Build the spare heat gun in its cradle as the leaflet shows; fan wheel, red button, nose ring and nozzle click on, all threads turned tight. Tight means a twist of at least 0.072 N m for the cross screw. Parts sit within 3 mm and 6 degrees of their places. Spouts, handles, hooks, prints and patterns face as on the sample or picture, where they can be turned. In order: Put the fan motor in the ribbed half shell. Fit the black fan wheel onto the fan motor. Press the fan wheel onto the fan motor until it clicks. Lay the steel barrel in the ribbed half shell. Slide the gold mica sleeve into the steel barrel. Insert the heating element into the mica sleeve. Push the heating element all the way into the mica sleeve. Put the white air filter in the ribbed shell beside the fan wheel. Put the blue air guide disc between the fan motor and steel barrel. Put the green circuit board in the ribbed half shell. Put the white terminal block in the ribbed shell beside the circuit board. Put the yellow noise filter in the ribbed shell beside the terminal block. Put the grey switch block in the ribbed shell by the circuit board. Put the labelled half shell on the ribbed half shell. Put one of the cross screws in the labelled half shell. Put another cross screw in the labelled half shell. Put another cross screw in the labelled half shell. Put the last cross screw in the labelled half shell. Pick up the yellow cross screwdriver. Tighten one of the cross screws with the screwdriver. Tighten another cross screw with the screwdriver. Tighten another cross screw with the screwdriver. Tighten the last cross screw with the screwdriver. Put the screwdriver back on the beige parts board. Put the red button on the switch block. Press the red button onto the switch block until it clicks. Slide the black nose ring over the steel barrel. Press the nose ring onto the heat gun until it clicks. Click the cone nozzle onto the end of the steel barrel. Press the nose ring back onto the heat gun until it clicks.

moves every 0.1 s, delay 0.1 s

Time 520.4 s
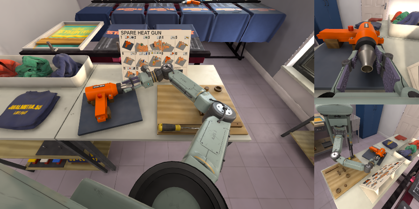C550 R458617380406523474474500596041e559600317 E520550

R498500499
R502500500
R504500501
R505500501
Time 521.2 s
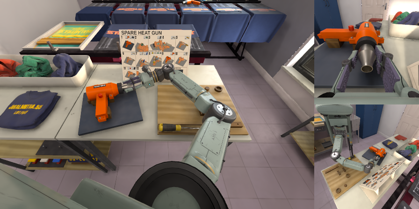C550 R459617380406523474473500596041e560601317 E520550

hold
R498499500
R495499499e499496502
R495500499
R498500499500500500513
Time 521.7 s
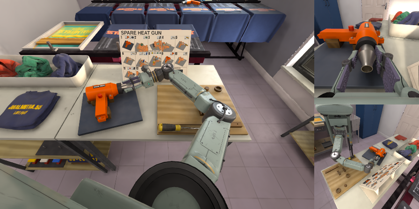C550 R458617380406523474473500596041e559600317 E520550

hold
hold
hold
hold
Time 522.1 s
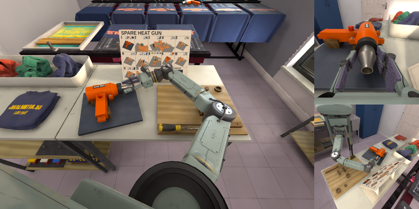C550 R458617380406523474473500596053e560600317 E520550

hold
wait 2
R500500500500500501522
hold
hold
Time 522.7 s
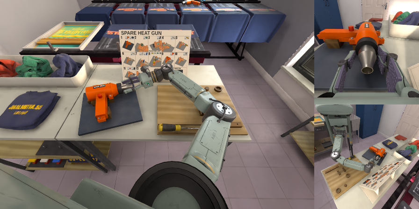C550 R458617380406522474473500596055e560600317 E520550

hold
hold
hold
hold
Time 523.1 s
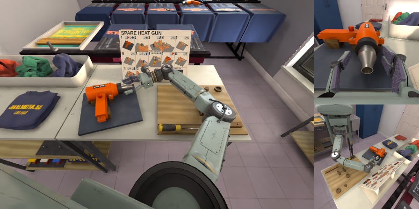C550 R458617380406522474473500596076e559600317 E520550

hold
R497500499
R494500498
R490499498499500500500
R488499498
R490499497
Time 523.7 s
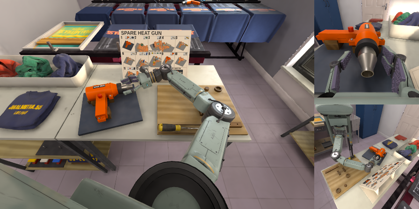C550 R455617379406522474473500596076e559600317 E520550

R494500498
R497500499
hold
hold
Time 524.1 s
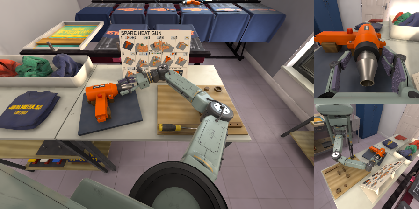C550 R452617379406522474473500596076e558601318 E520550

R500500500500500500481
hold
hold
hold
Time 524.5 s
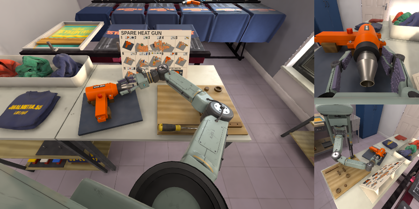C550 R452617379406522474473500596070e558601318 E520550

hold
hold
hold
R500500500500500500496
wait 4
R502500501
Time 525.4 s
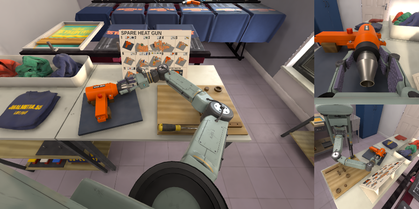C550 R452617379406522474473500596060e558601318 E520550

R503500501
R503500501
R503500501
hold
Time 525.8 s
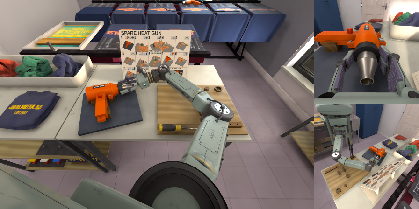C550 R453617379406522474473500596060e558601318 E520550

hold
hold
R496500499
R492500498
R493500498
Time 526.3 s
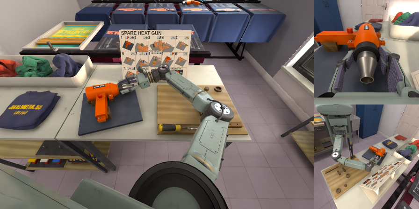C550 R454617379406522474473500596060e558601318 E520550

R497500499500500500514
R497500499
hold
hold
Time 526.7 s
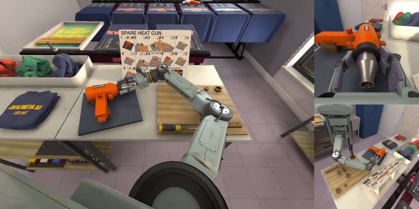C550 R451617379406522473473500596066e558601318 E520550

hold
hold
hold
R506500501
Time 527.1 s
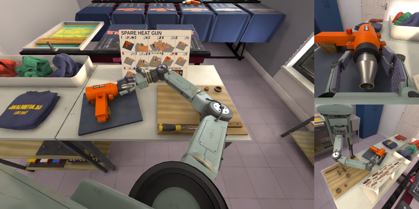C550 R451617378406522474473500596074e558601318 E520550

R513501503
R518503505500501501500
R519506505500502502500
R516507504500503503500
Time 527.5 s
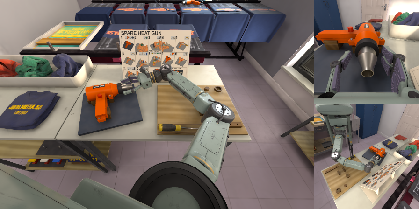C550 R457618380406521475474500597074e559601317 E520550

R509507502499503503500
R504504501
R501502500500500501500
R500500500
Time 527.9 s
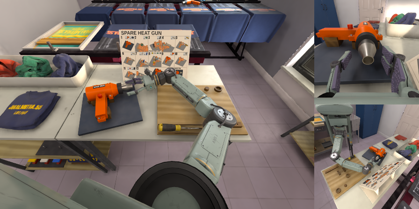C550 R461620381404518478477500597074e561605314 E520550

R500500500500500500474
hold
hold
hold
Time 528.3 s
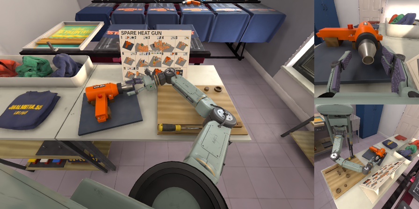C550 R461620381404517477477500597074e561605314 E520550

hold
hold
hold
hold
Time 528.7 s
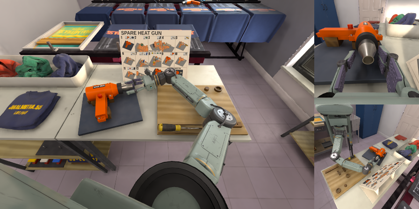C550 R461620381404518477477500597056e561605314 E520550

R497500499
R482500495e497499503
R469500491e494499505
R477500493
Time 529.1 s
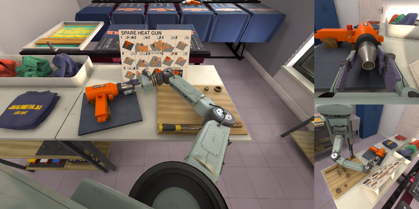C550 R458620380404517477477500597048e560605315 E520550

hold
hold
hold
R491500497500500500503
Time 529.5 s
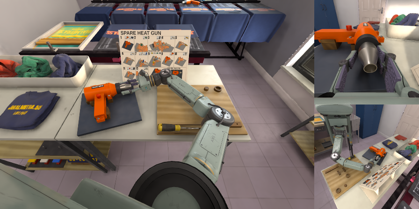C550 R454620379404517478477500597049e559605315 E520550

R494501497
R500501499
R508500501
R515500504
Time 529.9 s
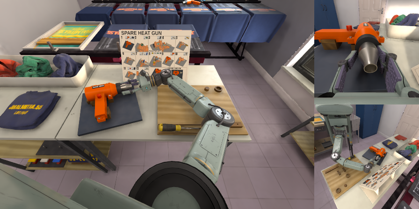C550 R455620379404517477477500597052e560605315 E520550

R519500506
R515500505
R510500503
hold
